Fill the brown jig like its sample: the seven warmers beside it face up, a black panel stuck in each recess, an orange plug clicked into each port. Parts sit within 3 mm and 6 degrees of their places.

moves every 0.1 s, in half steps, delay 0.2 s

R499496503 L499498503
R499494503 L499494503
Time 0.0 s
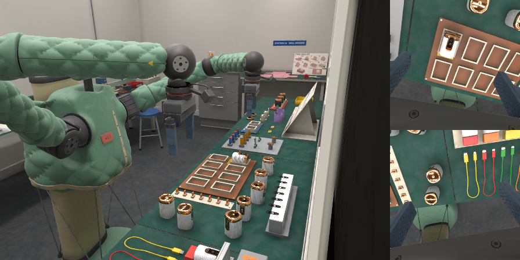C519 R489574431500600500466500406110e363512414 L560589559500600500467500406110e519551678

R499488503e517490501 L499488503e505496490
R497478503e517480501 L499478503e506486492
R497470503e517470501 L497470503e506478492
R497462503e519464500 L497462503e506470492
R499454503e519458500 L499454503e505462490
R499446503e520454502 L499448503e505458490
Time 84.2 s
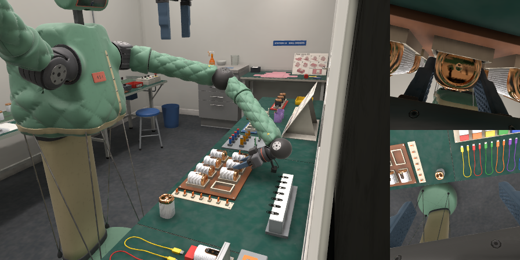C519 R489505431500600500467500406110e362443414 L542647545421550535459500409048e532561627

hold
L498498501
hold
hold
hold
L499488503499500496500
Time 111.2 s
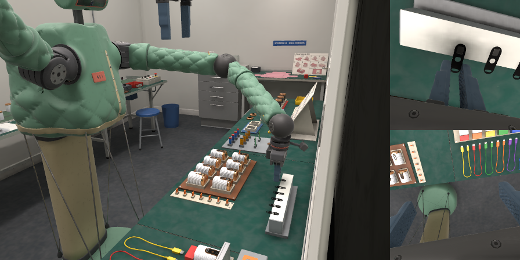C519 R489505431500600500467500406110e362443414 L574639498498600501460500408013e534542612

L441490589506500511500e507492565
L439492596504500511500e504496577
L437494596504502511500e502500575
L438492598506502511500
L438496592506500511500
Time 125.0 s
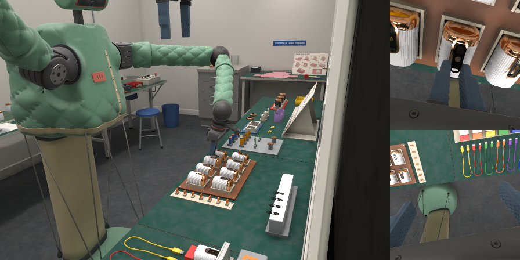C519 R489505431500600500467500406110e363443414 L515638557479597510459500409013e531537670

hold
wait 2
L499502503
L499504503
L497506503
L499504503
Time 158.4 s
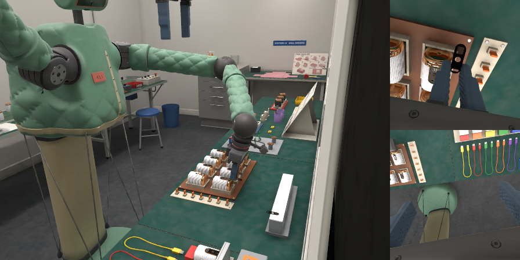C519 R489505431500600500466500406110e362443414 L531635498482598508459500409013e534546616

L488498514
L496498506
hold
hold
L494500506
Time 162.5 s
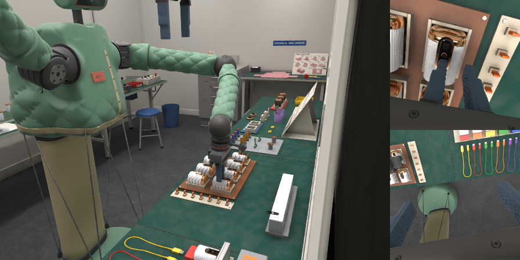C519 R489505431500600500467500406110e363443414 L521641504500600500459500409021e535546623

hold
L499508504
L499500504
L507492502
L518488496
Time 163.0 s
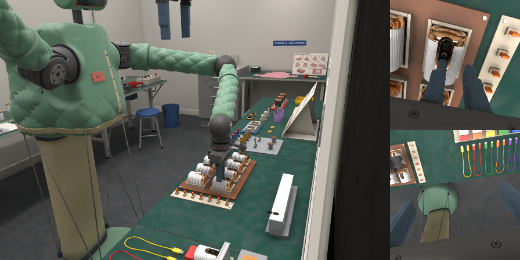C519 R489505431500600500466500406110e363443414 L521641504500600500459500409022e535546623

L526488489
L528494489
L522502491
L511508496
L500510500
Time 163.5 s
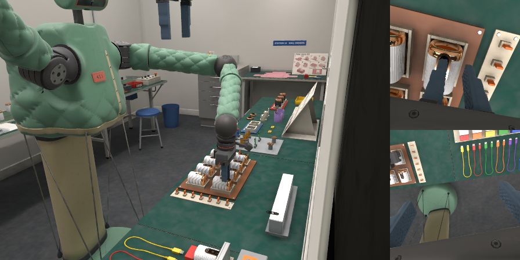C519 R489505431500600500467500406110e363443414 L527640501500600500459500409022e535545622

L499512503
L497512503
L497514503
L497514503500500500500
hold
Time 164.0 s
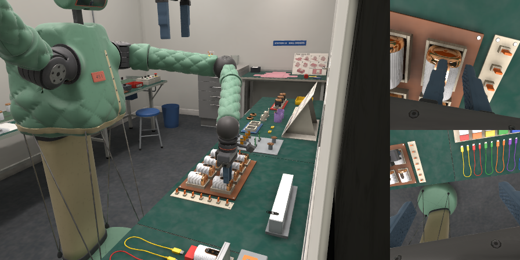C519 R489505431500600500467500406110e363443414 L528641501500600500459500409022e535546621

hold
L499506503
L501498497498500501503
L509488482
L516478465
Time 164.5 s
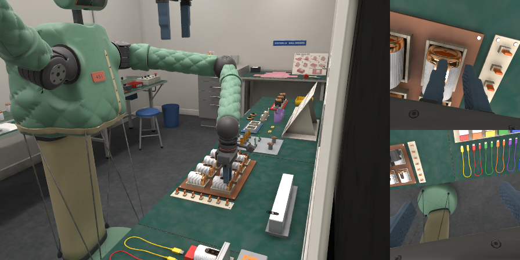C519 R489505431500600500467500406110e363443414 L528641501500600501459501409022e535546620

L526474443
L536478425
L540486415
L543490412
L545490412499498498500
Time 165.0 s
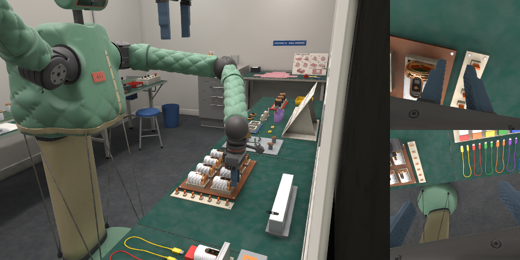C519 R489505431500600500467500406110e362443414 L536637484500600500459500409025e532546606

L543490414
L543490412
L543490412
L540490422
L533492432
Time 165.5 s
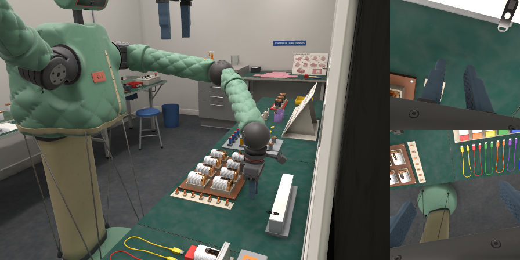C519 R489505431500600500467500406110e363443414 L547636463500600501460500408025e527548587

L525492454
L514494472
L508496491
hold
L499496503
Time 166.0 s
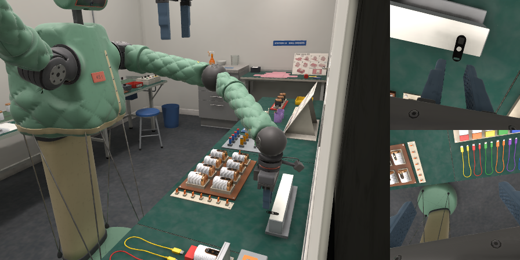C519 R489505431500600500467500406110e363443414 L554635449500600500460500408025e518549568

hold
hold
L499502503
L499510503
L499516503
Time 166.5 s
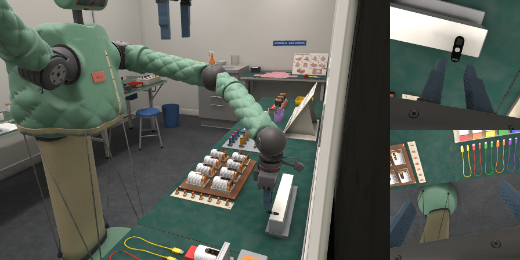C519 R489505431500600500467500406110e363443414 L554635448500600500460500409025e518550568

L499518504
L499518504
L497516503
L499510503
L501504502
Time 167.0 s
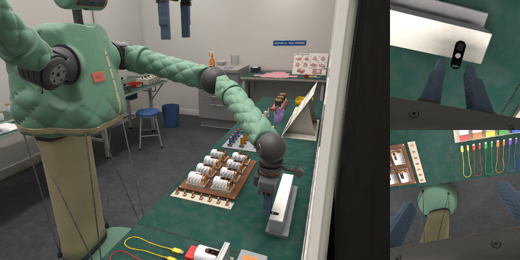C519 R489505431500600500467500406110e363443414 L554640448500600500460500409025e517552567

hold
hold
L499496504500498500485
hold
hold
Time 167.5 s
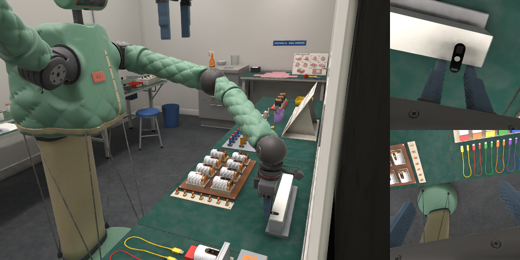C519 R489505431500600500467500406110e363443414 L554641448500600500460500408025e516553566

L499496503
hold
L499496503500500500497
L499496503498500501506
hold
L499496503500500500500
hold
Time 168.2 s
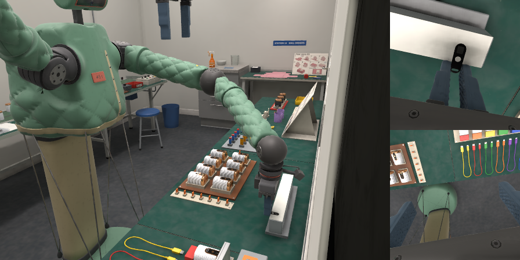C519 R489505431500600500467500406110e363443414 L554641448500600500460500408013e516553566

hold
L499494503
L497492505
L493484511501500502500
L485480520501500504500
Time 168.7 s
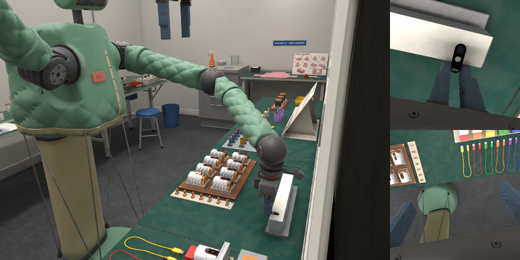C519 R489505431500600500467500406110e363443414 L554641448500600500460500408013e516553566

L474478536502500508500
L460480551502502508500
L447484570502500508500
L438490581502500508500
L434494587505500509500
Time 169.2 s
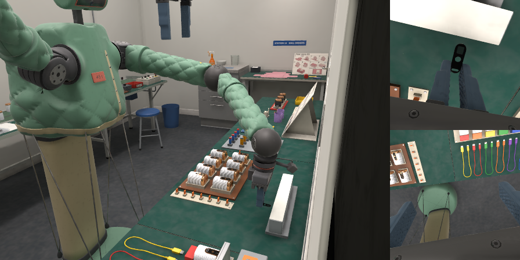C519 R489505431500600500467500406110e363443414 L548637456496600502460500408013e521551574

L433496585505502509500e522500562
L433496585504500507500
L434496587502500508500
L433494585503500510500
L434494587503500510500
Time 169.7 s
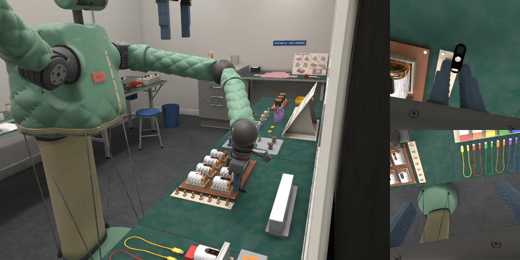C519 R489505431500600500467500406110e363443414 L531636478490599505460500408013e530548596

L434494587504500507500
L434496587504502507500
L433496585504502507500
L433496585502500508500
L441496576502500508500
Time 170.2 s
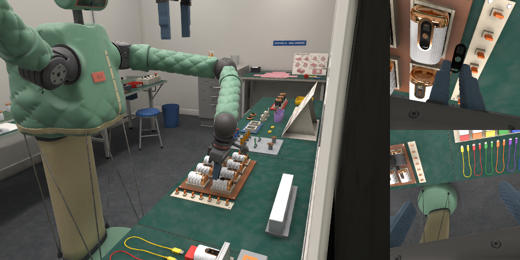C519 R489505431500600500467500406110e363443414 L514636500484598507459500409013e534548616

L450496567e502504544
L462496550503500503500e501500529
L476496531501500504500e500502513
L488498514
hold
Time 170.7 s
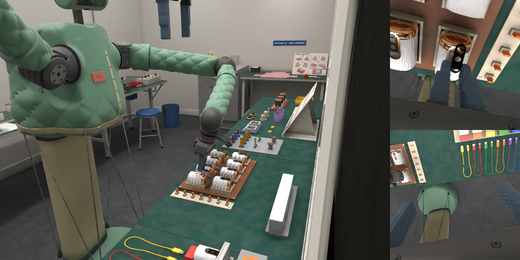C519 R489505431500600500467500406110e363443414 L501635517479597509459500409013e535548632

hold
hold
L493500504
L490504508
L486508509
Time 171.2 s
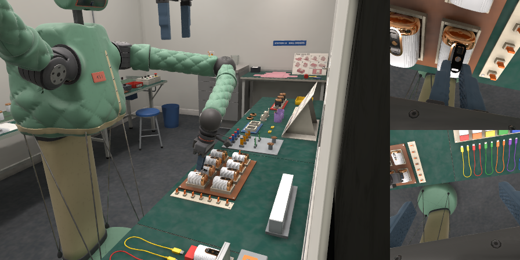C519 R489505431500600500467500406110e363443414 L500635518478597509459500409013e535548632

L486510509
L490512508
L494510506
L495508504
hold
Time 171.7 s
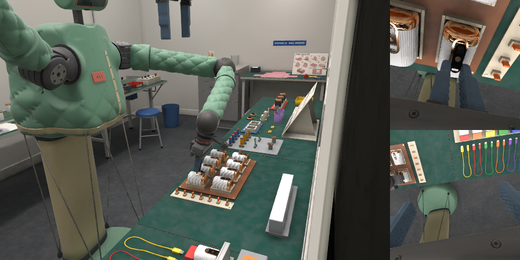C519 R489505431500600500467500406110e363443414 L498638519478597509459500409013e535550633

hold
L499498503
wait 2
L499500503
L499504503
L498504501
L498504501
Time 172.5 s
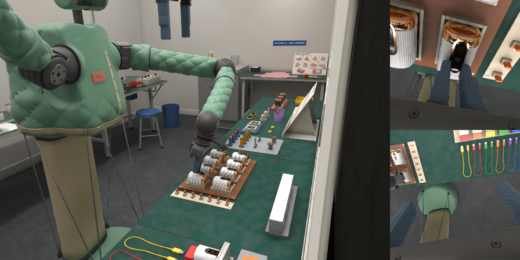C519 R489505431500600500467500406110e363443414 L497640519478597509459500409013e535551633

hold
hold
hold
L499500503500500500510
L499500503500500500509
hold
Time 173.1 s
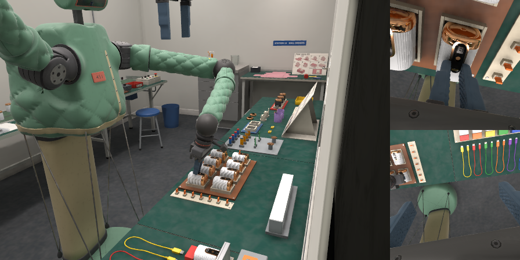C519 R489505431500600500467500406110e363443414 L497641519478597509459500409013e534551632

hold
L499494503498500492500
L499486503492500482500
L496484495487500475500
L491492480486500471500
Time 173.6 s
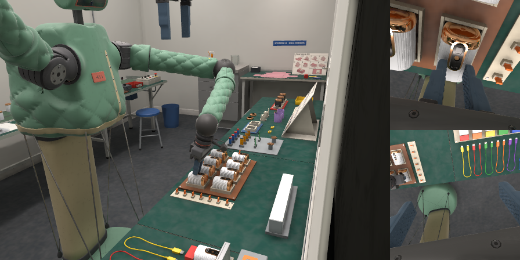C519 R489505431500600500467500406110e363443414 L497641519480598509459500409022e534551632

L488502477488500477500
L492512488
L499516498
L501516502
L501514504
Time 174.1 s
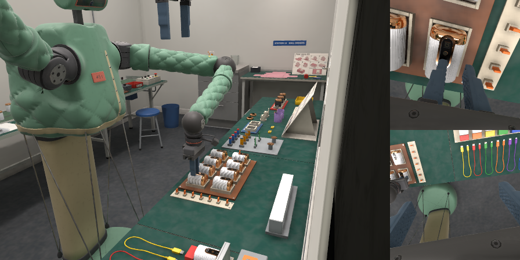C519 R489505430500600500467500406110e363443414 L496641515500600500459500409022e535549629

hold
L499516504500500500500
hold
L499514504
L499508504
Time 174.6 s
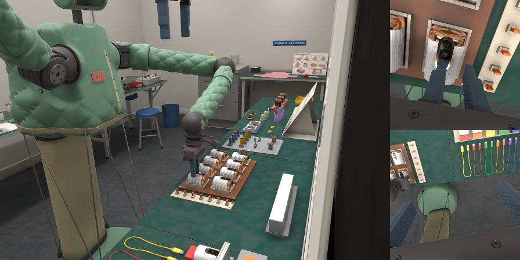C519 R489505431500600500466500406110e363443414 L496641515500600500459500409022e535549629

L499500504
L506492500
L517488494
L526488489
L528494489
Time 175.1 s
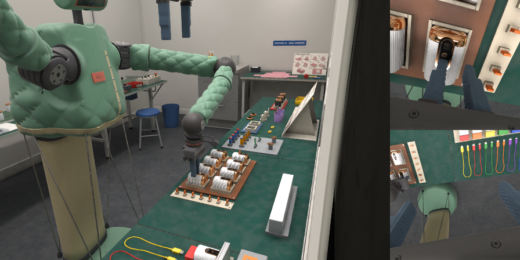C519 R490505431500600500467500406110e363443414 L497641515500600500459500409022e535548629

L522502491
L510508497
L501510502
L499512504
L499514504
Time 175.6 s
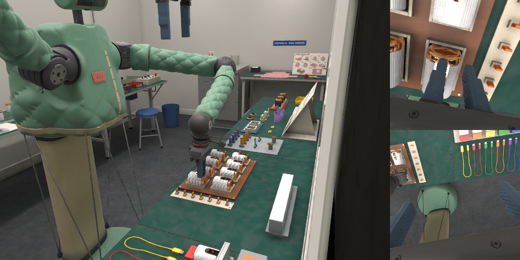C519 R489505431500600500467500406110e363443414 L502641512500600500459500409022e535548628

hold
hold
hold
L501506502
L505496496500500500503
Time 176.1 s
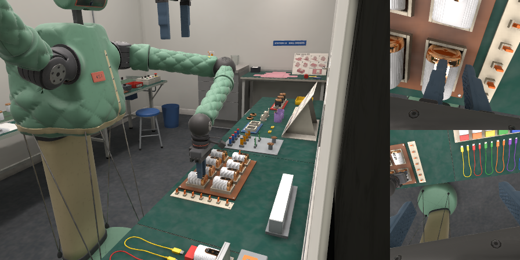C519 R489505431500600500466500406110e363443414 L502641512500600500459500409022e535548628

L515484480500500500503
L525474462497500499503
L540476441e497488446
L549488425e493496428
L557502416e488512420
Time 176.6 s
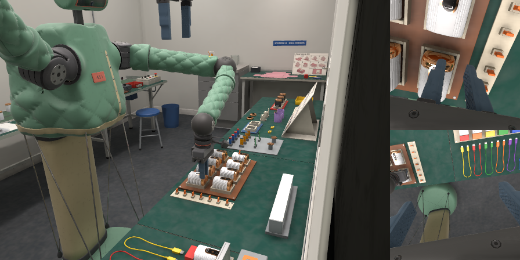C519 R490505431500600500467500406110e363443414 L507638506500600500459500409025e535546622

L557516416
L553526424
L543528438
L531522458
L518514477
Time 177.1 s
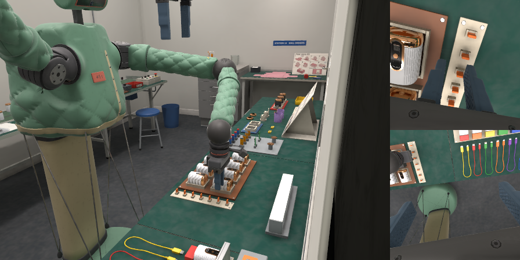C519 R489505430500600500467500406110e363443414 L520641487500600500459500409025e532549607

L508506491
hold
hold
hold
L499504504
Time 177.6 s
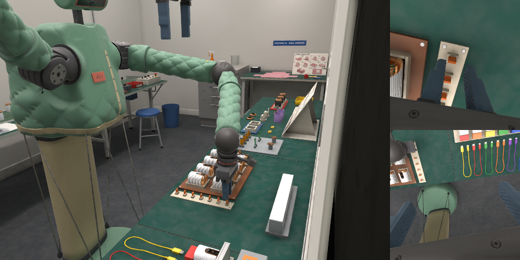C519 R489505431500600500467500406110e363443414 L525645480500600500459500409025e530552601

L500510506
L500514506
L500518506
L497518505
L497516505
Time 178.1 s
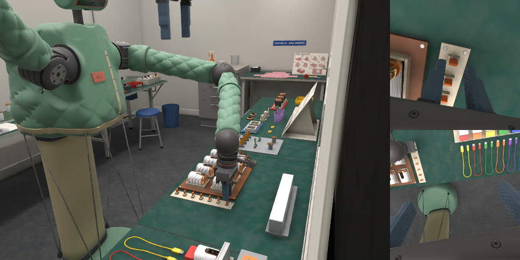C519 R489505431500600500466500406110e363443414 L525647480500600500459500409025e530553601

L499512503
L499508503
L499502503
hold
L499498503500500500475
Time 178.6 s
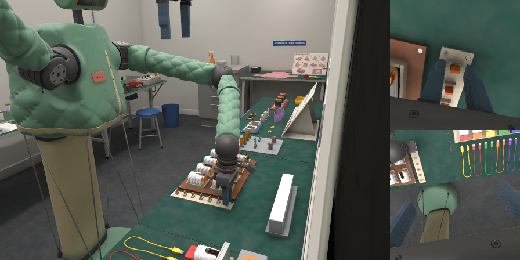C519 R489505431500600500467500406110e363443414 L525652481500600500459500409025e530555601

hold
hold
hold
hold
hold
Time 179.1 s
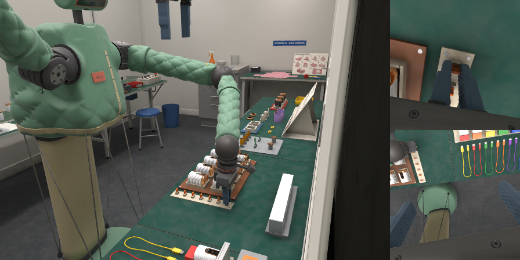C519 R489505431500600500467500406110e363443414 L525652481500600500459500409010e530555601

L499488503
L499476503
L499456504
L499442509
L500438525
L498442547
L500456571
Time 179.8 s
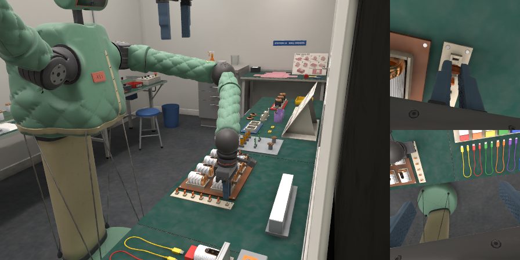C519 R489505431500600500467500406110e363443414 L525645481500600500459500409010e531551603

L500468590
L498480602
L499484606
L499486608501502502500
L499490612
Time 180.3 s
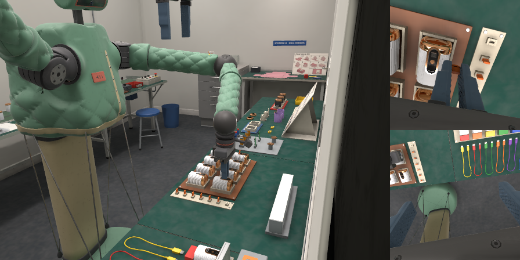C519 R489505431500600500467500406110e363443414 L525635500500600500459500409010e535544622

L498492610e498488595
L499496612
L499496608
L499500612
L499502612
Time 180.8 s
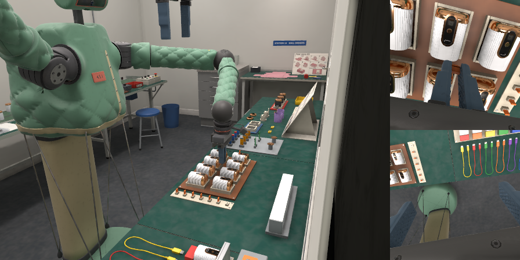C519 R489505431500600500466500406110e362443414 L525633528500600499458499409010e535540649

L498504610e477494596
L498506610e473492591
L499508608
L498510597502502499500
L498510585
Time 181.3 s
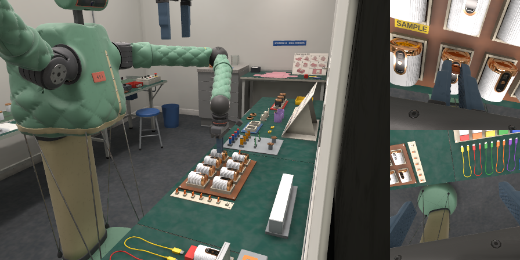C519 R489505431500600500467500406110e363443414 L525634557500600500458499409010e528538677

L499506561
L500504538
L499500517500500500500
hold
hold
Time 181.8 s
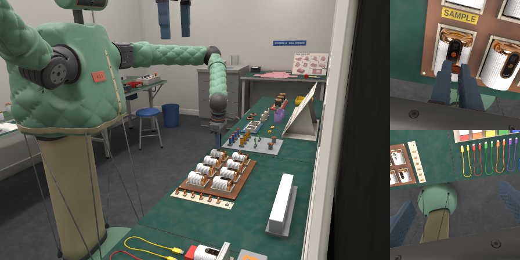C519 R489505431500600500466500406110e363443414 L525636576500600500457500410010e521538694

hold
hold
hold
L495500504
L493504504
L495508504
